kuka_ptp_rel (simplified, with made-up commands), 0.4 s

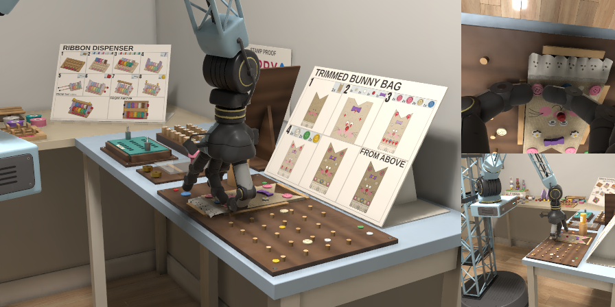R joints 42 35 28 127 -29 24 -72, 550 -142 18, 2 6 -100, 16 98 7, 11, tips 0 -19 158, 30 117 164, 0 15 160, -30 114 166. Torso joints 476. Base. Camera -202 -1001 426, 64 72 -26, 75 -66 0

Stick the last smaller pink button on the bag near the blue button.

PTP_REL {A1 -0.41, A2 0.50, A3 -0.52, A4 -0.04, A5 -0.40, A6 -0.52, A7 0.30}
GRIP(8.2)
